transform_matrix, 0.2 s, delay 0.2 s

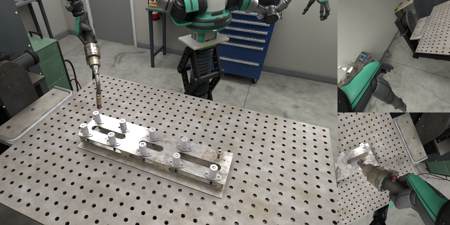R -52 -699 410, 39 64 -66, -25 -62 -74, 5, tips 21 48 120, 18 79 124, 4 56 124, -12 61 121, -28 65 109. L 367 464 460, 0 0 -100, -100 0 0, 96, tips 15 12 123, 21 -106 124, 4 -106 125, -13 -107 122, -28 -104 102. Base. Camera 1149 -982 916, -66 39 -64, 52 86 0
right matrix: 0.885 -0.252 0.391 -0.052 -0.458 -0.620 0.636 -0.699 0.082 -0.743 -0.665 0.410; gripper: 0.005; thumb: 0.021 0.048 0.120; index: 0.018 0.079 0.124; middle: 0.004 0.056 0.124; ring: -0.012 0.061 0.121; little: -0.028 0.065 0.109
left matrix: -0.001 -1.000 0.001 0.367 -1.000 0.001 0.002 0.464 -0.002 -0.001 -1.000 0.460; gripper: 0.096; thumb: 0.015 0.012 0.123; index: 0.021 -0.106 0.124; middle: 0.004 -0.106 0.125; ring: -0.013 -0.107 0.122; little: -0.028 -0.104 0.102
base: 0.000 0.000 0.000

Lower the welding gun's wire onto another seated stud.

right matrix: 0.925 -0.181 0.333 0.015 -0.366 -0.654 0.662 -0.663 0.097 -0.735 -0.671 0.427; gripper: 0.000; thumb: 0.020 0.068 0.107; index: 0.020 0.060 0.121; middle: 0.004 0.046 0.120
left matrix: -0.001 -1.000 0.000 0.368 -1.000 0.001 -0.001 0.468 0.001 0.000 -1.000 0.459
